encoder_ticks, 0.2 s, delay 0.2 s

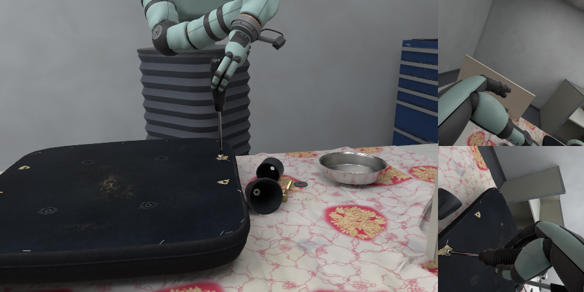R joints 33 25 0 78 33 -143 96, 470 -454 239, -43 -23 -87, 47 -88 0, 26, tips 13 20 104, 18 58 105, 3 59 105. L joints 65 50 -35 86 -91 50 -137, 576 73 576, -13 -95 -30, -99 12 2, 81, tips 13 10 103, 18 -89 104, 3 -89 105. Torso joints 375. Camera 983 -1083 354, -61 73 -29, 77 63 -4
2422,2329,2046,2936,2418,423,3139,26,13,20,104,18,58,105,3,59,105,2787,2619,1648,3028,1017,2612,485,81,13,10,103,18,-89,104,3,-89,105,375

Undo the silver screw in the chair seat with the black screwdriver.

2358,2416,1957,3045,2475,536,3018,11,16,44,96,17,41,99,4,52,103,2788,2619,1647,3029,1015,2612,488,81,13,10,103,18,-89,104,3,-89,105,375
